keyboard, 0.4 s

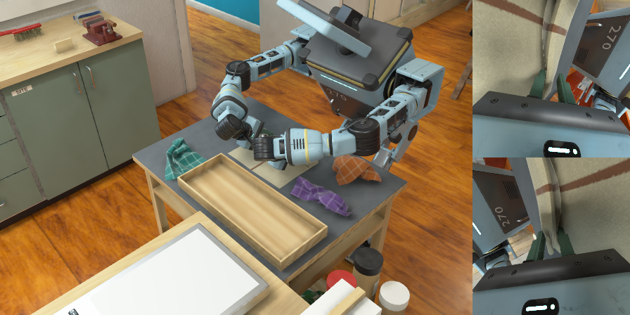R 59 1012 1402, 66 58 47, -44 81 -38, 26. L 157 1011 1289, 57 58 57, 45 -81 38, 24. Base. Camera 1890, -4 62 79, 100 6 0

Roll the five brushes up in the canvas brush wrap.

R> a7 r6 s6 k2 j4 z3 L> a7 r7 s5 k3 j3 z3
